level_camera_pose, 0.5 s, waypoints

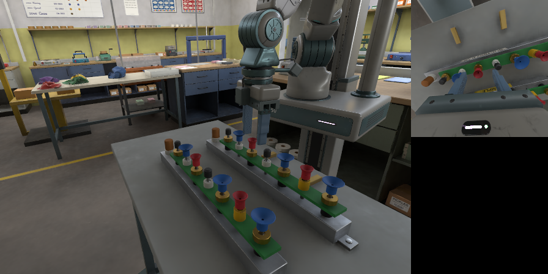R 108 211 499, -1 100 -1, 30 0 -95, 60. Base. Camera 326, -1 40 92, 100 4 0
R527553375499600499530500405060 B500500500

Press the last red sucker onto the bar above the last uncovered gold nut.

R532530383499600500530500404060
